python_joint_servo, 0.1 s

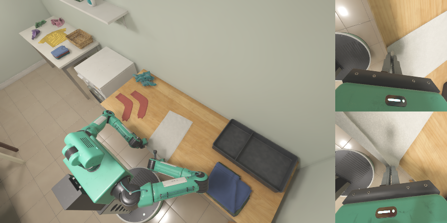R joints 74 37 -125 135 -153 79 -120, 365 -147 45, 37 0 -93, 76 -57 31, 4. L joints 47 34 -91 128 24 -94 155, 391 83 46, 37 -1 -93, 82 -46 33, 7. Torso joints 713. Base. Camera 207 -496 1415, 35 41 -84, 66 -75 -8
right.servo_j([1.298, 0.645, -2.176, 2.354, -2.678, 1.379, -2.094])
right.gripper.move(0.004)
left.servo_j([0.812, 0.587, -1.581, 2.238, 0.426, -1.632, 2.705])
left.gripper.move(0.007)
torso.move(0.713)
base.move(0.000, 0.000, 0.000)

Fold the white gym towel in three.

right.servo_j([1.298, 0.645, -2.176, 2.355, -2.677, 1.380, -2.094])
right.gripper.move(0.015)
left.servo_j([0.811, 0.587, -1.580, 2.239, 0.427, -1.634, 2.706])
left.gripper.move(0.045)
